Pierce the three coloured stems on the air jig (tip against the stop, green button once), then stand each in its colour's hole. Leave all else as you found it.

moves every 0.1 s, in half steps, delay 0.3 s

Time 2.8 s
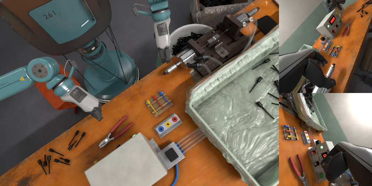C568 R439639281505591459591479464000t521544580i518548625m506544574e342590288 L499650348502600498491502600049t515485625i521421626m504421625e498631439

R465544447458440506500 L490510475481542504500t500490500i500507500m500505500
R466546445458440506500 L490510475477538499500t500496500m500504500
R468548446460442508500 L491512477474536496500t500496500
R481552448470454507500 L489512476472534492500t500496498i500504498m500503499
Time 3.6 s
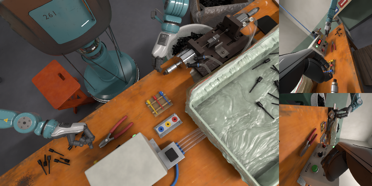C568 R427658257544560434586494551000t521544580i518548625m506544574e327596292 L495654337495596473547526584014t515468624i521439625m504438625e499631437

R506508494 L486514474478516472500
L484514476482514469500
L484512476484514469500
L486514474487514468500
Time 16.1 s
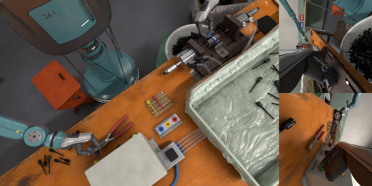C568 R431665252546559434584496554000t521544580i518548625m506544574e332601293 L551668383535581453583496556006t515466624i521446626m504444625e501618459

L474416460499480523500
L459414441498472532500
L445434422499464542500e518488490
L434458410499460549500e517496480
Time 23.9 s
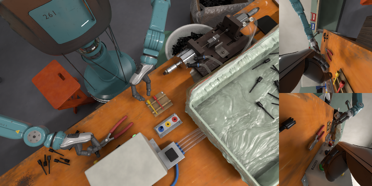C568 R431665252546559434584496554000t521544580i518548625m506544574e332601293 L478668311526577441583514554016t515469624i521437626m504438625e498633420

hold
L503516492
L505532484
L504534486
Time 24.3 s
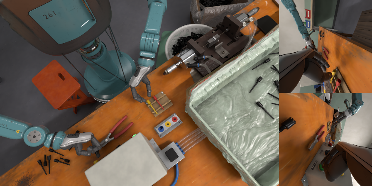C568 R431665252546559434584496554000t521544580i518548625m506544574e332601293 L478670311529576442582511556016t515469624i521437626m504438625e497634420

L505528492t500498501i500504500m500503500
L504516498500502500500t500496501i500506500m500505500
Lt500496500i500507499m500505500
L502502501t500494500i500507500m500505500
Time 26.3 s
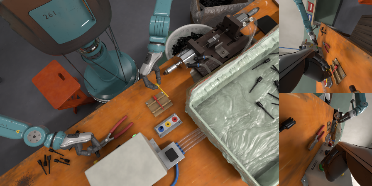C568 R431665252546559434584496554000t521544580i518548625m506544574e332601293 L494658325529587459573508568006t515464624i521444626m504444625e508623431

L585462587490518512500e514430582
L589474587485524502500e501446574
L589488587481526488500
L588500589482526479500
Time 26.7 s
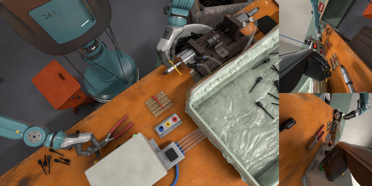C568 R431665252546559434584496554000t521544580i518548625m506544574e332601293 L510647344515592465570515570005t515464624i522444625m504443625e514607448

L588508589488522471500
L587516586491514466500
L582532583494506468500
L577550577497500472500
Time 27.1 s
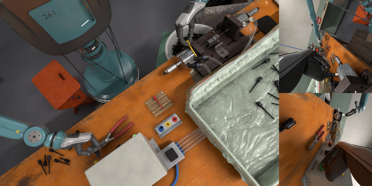C568 R431665252546559434584496554000t521544580i518548625m506544574e332601293 L528645362515586451583516553005t515464624i522444625m504443625e511602460

L561564560498496480500
L544570542499494487500
L527562524498494492500e488522497
L517546513t502491497i498507498m500503499
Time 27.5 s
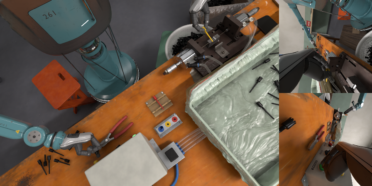C568 R431665252546559434584496554000t521544580i518548625m506544574e332601293 L545651378530579446587500549005t515464624i522444625m504443625e505607464

L507526507
L503508502500498500500i499507497
Lt501490497
hold
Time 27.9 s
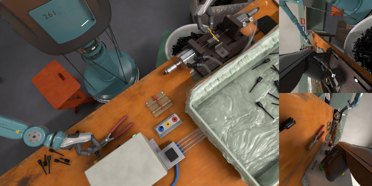C568 R431665252546559434584496554000t521544580i518548625m506544574e332601293 L551663383535576446586497552006t515464624i521443626m504443625e504611463

L500504500
L500514500493498496500
L498526499489496491500
L498528499493496493500
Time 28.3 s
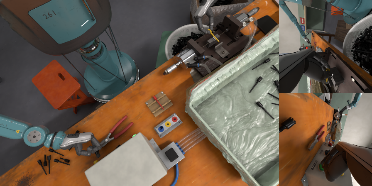C568 R431665252546559434584496554000t521544580i518548625m506544574e332601293 L551663383536576446585497552006t515465624i521444625m504444625e503611463

L501522498497498498500
L502512497
L502504497
L502502497
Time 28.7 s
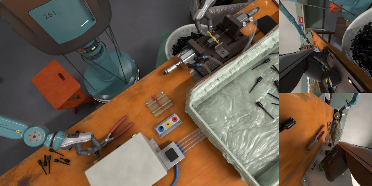C568 R431665252546559434584496554000t521544580i518548625m506544574e332601293 L551667383540572443584496554006t515465624i521444625m504444625e500615463

L502502497t501492498i499505498m500502499
L502500497t500497500i500502500m500501500
Lt500501500i500499500m500499500
Li500499500m500498500
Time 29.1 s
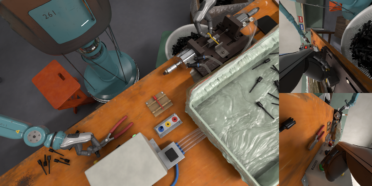C568 R431665252546559434584496554000t521544580i518548625m506544574e332601293 L552669382540572443584496554006t515465624i521444625m504444625e500616462

Lt500502499i500498499m500497500
Lt500502500i500498500m500497500
Lt500506500i500494500m500494500
Lt500507500i500491500m500491500
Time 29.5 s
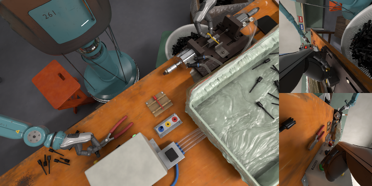C568 R431665252546559434584496554000t521544580i518548625m506544574e332601293 L552669382540572443584496554009t515466625i521442625m504442625e500616462

hold
hold
hold
hold
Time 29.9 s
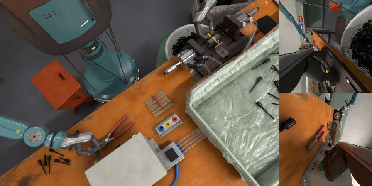C568 R431665252546559434584496554000t521544580i518548625m506544574e332601293 L552669382540572443584496554022t515472624i521435625m504435625e500616462

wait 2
R504500493
R509500486
R511500483
R511500486
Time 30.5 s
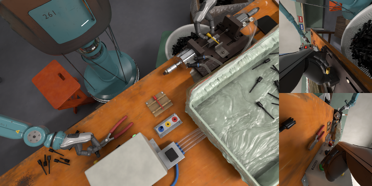C568 R431665251546559434584496554000t521544580i518548625m506544574e332601293 L552669382540572443584496554027t515474624i522432625m504432625e500616462

R510500488
R508500488
R505500489
R505500489i499500500
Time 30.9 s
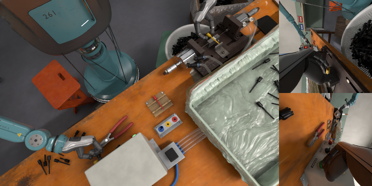C568 R434665248546559434584496554000t521544580i518548625m506544574e336601292 L552669382540572443584496554027t515474624i522432625m504432625e500616462

R504500490
Ri499501500
hold
Ri499502501
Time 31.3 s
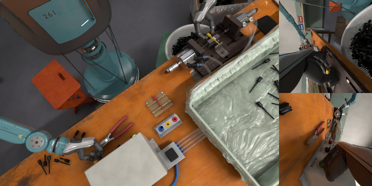C568 R434665248546560434584495555000t521544580i517547624m506544574e337601292 L552669382540572443584496554027t515474624i522432625m504432625e500616462

R500498493 L501500498502500501500
R494498501i499503501 L501500498507500504500
R489500510i499503501 L501500498514498509500t500497500i500502500m500502500
R484500518 L500498500515496510500t500495500i500504500m500504500
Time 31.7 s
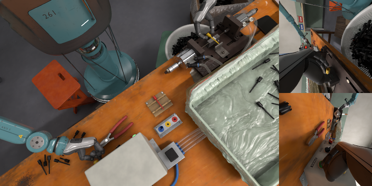C568 R434665248546560434584495555000t521544580i517547624m506544574e337601292 L552669382540572443584496554027t515474624i522432625m504432625e501616462

R483500523 L500496500515496510500t500495500m500504500
R489500517i500499500 Lt500496500i500504500m500505500
L500500500503500502500t500496500i500504500m500505500
Lt500496500i500504500m500505500
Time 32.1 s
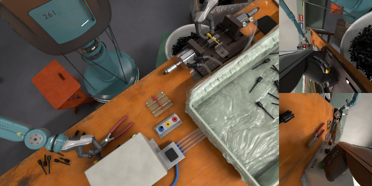C568 R432665251546559434584496554000t521544580i517549625m506544574e333601293 L552669382536580452583496556019t515470624i522435625m504435625e504612461

Lt500496500i500504500m500505500
Lt500496500i500504500m500505500
Lt500496500i500504500m500505500
Lt500499500i499500500m501500500
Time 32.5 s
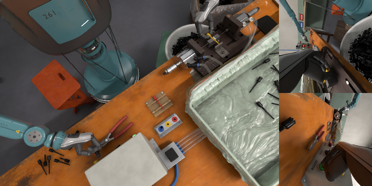C568 R431665252546559434584496554000t521544580i517548625m506544574e332601293 L552669382535581453583496556010t516466624i522440625m504441625e505612460

Lt500493498i499503499m501501499
Lt501488496i499506498m501503498
Lt501485494i500509496m500505497
Lt501487495
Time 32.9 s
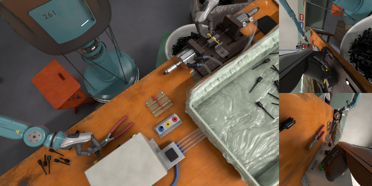C568 R431665252546559434584496554000t521544580i517548625m506544574e332601293 L552669382535581453583496556008t516465625i521441626m504442626e505612460

Lt501486496i499510497m500506498
Lt501486495i499509497
hold
hold
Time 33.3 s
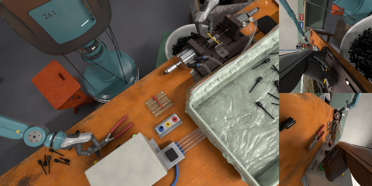C568 R431665252546559434584496554000t521544580i517548625m506544574e332601293 L552669382535581453583496556006t516464624i521442625m504443625e505612460

L499498502
L497494505
L497482505
L496466502501498503500
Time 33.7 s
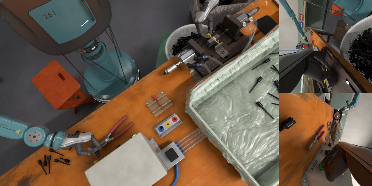C568 R431665252546559434584496554000t521544580i517548625m506544574e332601293 L552668382535581453583496556006t516464624i521442625m504443625e505612461

L492444490500494507500e510472514
L486426477501486517500e516462512
L471414456503476528500e520460506
L458414435504466538500e524460496
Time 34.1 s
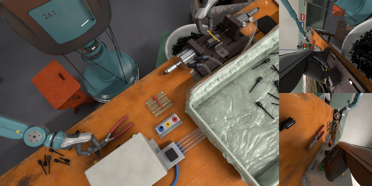C568 R431665252546559434584496554000t521544580i517548625m506544574e332601293 L550661382534582454582498557006t516464624i521442625m504443625e505608463

L445434418504458545500e529462485
L436458407504452550500e531462477
L431472404504450550500
L430476406504450550500
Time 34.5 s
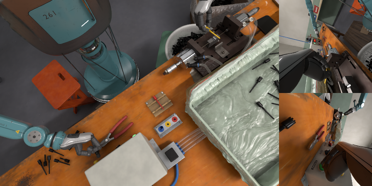C568 R431665252546559434584496554000t521544580i517548625m506544574e332601293 L542645370522590463565515575006t516464624i521442625m504443625e511599463

L433480408503450547500
L436484407503450547500
L438490404502450546500
L442496404502448546500e491584428
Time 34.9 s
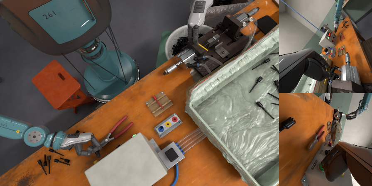C568 R431665252546559434584496554000t521544580i517548625m506544574e332601293 L526640350501596471526527593006t516464624i521442625m504443625e517594455

L449502406503444544500e478592419
L452506408501438543500e464596411
L457510407498432541500
L459518408496428540500
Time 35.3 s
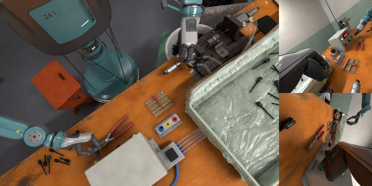C568 R431665252546559434584496554000t521544580i517548625m506544574e332601293 L513639331480593470480526594006t516464624i521442625m504443625e516610439

L458524409493424538500
L457526411489420536500
L460528410483418534500
L465532409476422530500e379544404
